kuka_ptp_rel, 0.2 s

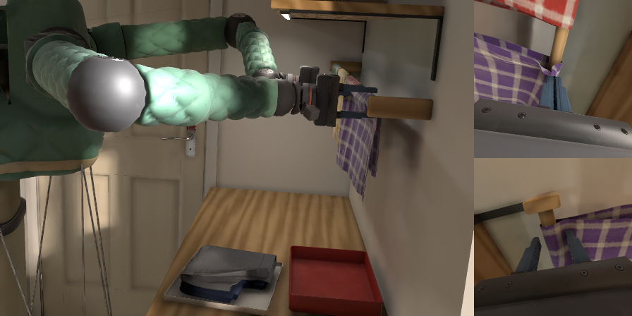R joints 92 79 -97 128 -6 -64 5, 776 -482 1370, 96 -27 0, 0 0 -100, 44. L joints 100 6 -104 105 4 -82 15, 797 -282 1372, 96 -27 0, 0 0 100, 2. Torso joints 873. Base. Camera 250 -1641 1529, 19 95 -23, 98 -18 5

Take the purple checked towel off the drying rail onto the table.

R: PTP_REL {A1 -0.09, A2 -0.26, A3 0.12, A4 -0.59, A5 0.02, A6 0.34, A7 0.02}
L: GRIP(4.5)
